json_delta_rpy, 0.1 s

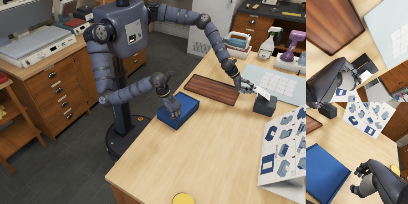R 516 -168 1031, -25 12 -96, 96 12 -24, 32, tips 15 23 125, 21 70 125, 4 70 125, -12 70 122, -27 72 109. L 786 320 1011, 98 18 -11, 10 2 99, 0, tips 15 -39 124, 21 -51 125, 4 -50 125, -13 -47 121, -28 -49 109. Base. Camera 931 -814 1799, -47 57 -68, 78 63 -1

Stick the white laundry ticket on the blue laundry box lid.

{"right": {"grip": 0.32}, "left": {"position": {"x": -11.3, "y": -11.6, "z": 2.1}, "rotation": {"roll": 0.0, "pitch": 1.0, "yaw": -0.3}}}
